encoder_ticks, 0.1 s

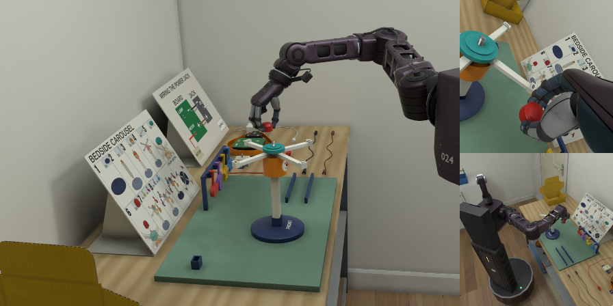R joints 72 125 -71 110 108 -54 -12, 271 -512 262, 0 0 -100, 100 -5 0, 22, tips 13 21 104, 20 55 105, 6 56 105, -8 35 47, -18 35 43. Torso joints 628. Base. Camera 1028 799 730, -41 -85 -34, -88 46 -7
2868,3465,1239,3301,3272,1434,1913,22,13,21,104,20,55,105,6,56,105,-8,35,47,-18,35,43,628,0,0,2048

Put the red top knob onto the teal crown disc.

2853,3431,1364,3343,3309,1347,1933,7,14,35,101,19,48,102,5,48,102,-9,36,47,-18,35,42,628,0,0,2048
